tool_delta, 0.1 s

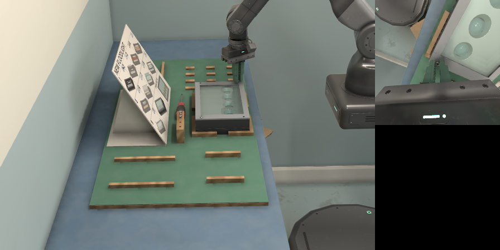R 154 843 1846, 0 100 0, -85 0 -52, 9. Base. Camera 932, -1 49 87, 100 3 0

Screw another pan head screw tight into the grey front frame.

R500500500500500558491 B500500500
